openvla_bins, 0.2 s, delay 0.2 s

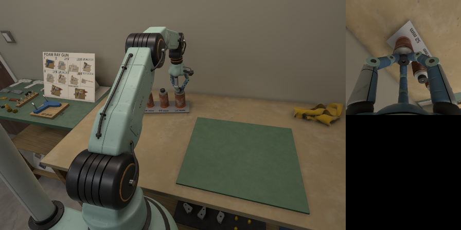R 34 -145 1050, 10 78 62, -96 24 -16, 21, tips 0 -18 146, 17 8 146, -15 9 146. Base. Camera 664, -9 -78 -62

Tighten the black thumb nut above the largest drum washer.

128 128 129 137 192 180 11 128 128 128 128 128 128 128 128 128 128 128 128
